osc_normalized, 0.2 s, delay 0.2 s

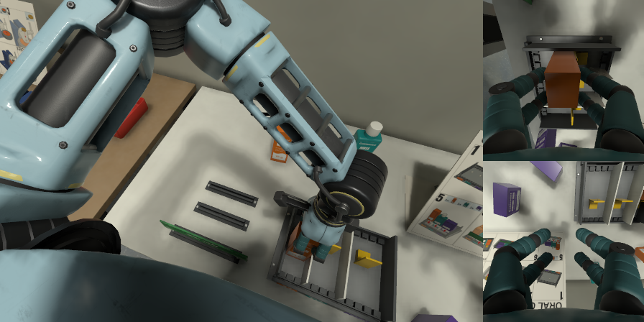R 341 -335 1155, 0 0 -100, 0 100 0, 30, tips 19 -23 131, 19 23 131, -19 23 131, -19 -23 131. L 290 -60 1002, -3 0 -100, 100 -1 -3, 34, tips 19 24 131, 19 -26 131, -19 -26 131, -19 24 131. Base. Head 22 57. Camera 118 24 1484, 51 20 -84, 37 -93 0

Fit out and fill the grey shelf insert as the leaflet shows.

[0.000, 0.000, 0.000, 0.000, 0.000, 0.000, 0.46, 0.000, 0.000, 0.000, 0.000, 0.000, 0.000, 0.000, 0.000, 0.000, 0.000, 0.000, 0.000, 0.000, 0.000, 0.000, 0.000, 0.000, 0.000, 0.07, 0.000, 0.016, -0.004, 0.000, -0.007, -0.001, 0.000, -0.008, -0.001, 0.000, 0.010, -0.001, 0.000, 0.000, 0.000, 0.000, 0.000]
